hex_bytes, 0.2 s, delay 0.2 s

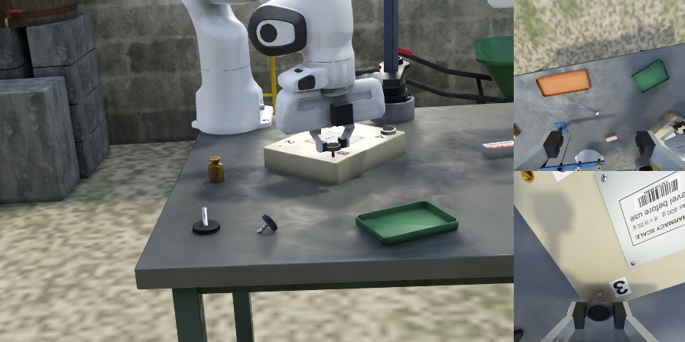R 103 434 1373, 0 100 0, 93 0 37, 29. L 394 204 1065, 0 100 0, -97 0 25, 80. Camera 504, -2 33 94, 100 8 0

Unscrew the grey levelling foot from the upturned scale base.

8008018008057FE56872C8007FF800800800800000
